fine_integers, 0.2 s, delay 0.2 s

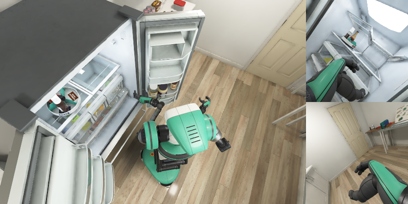R 408 -410 230, 91 0 -42, 0 -100 0, 54, tips 15 12 124, 24 81 125, 7 82 125, -10 40 66, -21 39 60. L 417 236 478, 95 30 -13, 29 -95 -12, 57, tips 15 -11 124, 24 -82 125, 7 -83 125, -10 -40 66, -21 -39 60. Base. Camera -318 283 1615, 47 -11 -87, -16 -99 4
40822,-41029,23005,26504,-73,16861,5428,1502,1195,12450,2407,8082,12527,686,8164,12501,-961,4006,6561,-2138,3927,5972,41705,23606,47784,-21622,-2048,-18643,5700,1495,-1061,12385,2411,-8248,12545,657,-8275,12500,-981,-4028,6650,-2111,-3898,5951,0,0,0

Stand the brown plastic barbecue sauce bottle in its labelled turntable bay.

40819,-40995,23031,26503,-69,16864,5426,1510,1277,12447,2412,8087,12525,682,8169,12497,-962,4011,6563,-2118,3938,5972,40578,11811,45455,-22778,1239,-20311,5687,1485,-1091,12383,2402,-8177,12549,661,-8280,12496,-986,-3995,6620,-2086,-3889,5954,-3,-5,0
